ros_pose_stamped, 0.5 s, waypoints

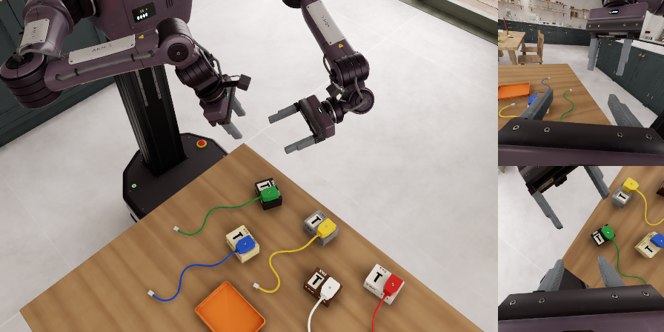R 521 -28 1042, 19 36 -91, 67 -72 -14, 58. L 601 43 1019, -33 -92 -21, -94 33 3, 93. Camera 1100 -456 1816, -47 37 -80, 64 77 -2
right_pose: {position: {x: 0.5214, y: -0.0284, z: 1.0424}, orientation: {x: -0.915, y: -0.346, z: -0.156, w: 0.136}}
right_gripper: {position: 0.0576}
left_pose: {position: {x: 0.6012, y: 0.0428, z: 1.0194}, orientation: {x: 0.456, y: -0.628, z: 0.353, w: 0.522}}
left_gripper: {position: 0.0930}

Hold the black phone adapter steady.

right_pose: {position: {x: 0.5313, y: 0.0033, z: 1.0432}, orientation: {x: -0.965, y: -0.171, z: -0.197, w: 0.033}}
left_pose: {position: {x: 0.6269, y: 0.0168, z: 1.0089}, orientation: {x: 0.484, y: -0.691, z: 0.306, w: 0.441}}
